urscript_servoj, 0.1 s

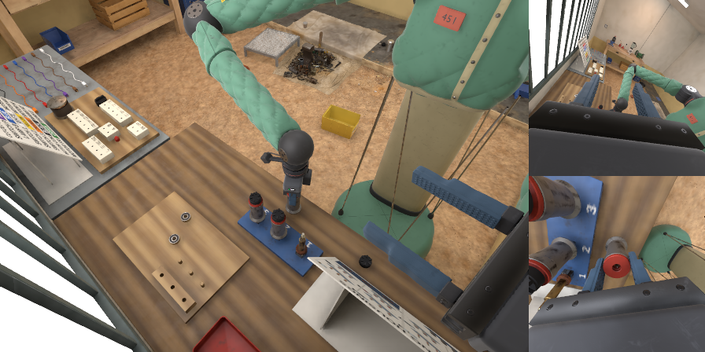R joints 69 53 -96 124 -114 79 -42, 575 -197 91, 0 0 -100, -89 -45 0, 41. L joints 57 9 -5 88 -75 97 158, 839 93 637, -18 -98 -10, -95 15 26, 60. Torso joints 821. Base. Camera 1029 100 888, -45 -41 -79, -62 78 -5
servoj([1.1959, 0.9291, -1.6706, 2.1682, -1.9964, 1.3744, -0.7398]) # right
rq_move(159) # right
servoj([0.9875, 0.1649, -0.0798, 1.5289, -1.3146, 1.6870, 2.7540]) # left
rq_move(116) # left
set_torso([0.821])
set_base([0.000, 0.000, 0.0000])

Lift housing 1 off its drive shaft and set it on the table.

servoj([1.1816, 0.9238, -1.6804, 2.1543, -2.0170, 1.3583, -0.7409]) # right
rq_move(182) # right
servoj([0.9862, 0.1650, -0.0795, 1.5307, -1.3145, 1.6868, 2.7540]) # left
set_base([0.000, 0.000, -0.0002])
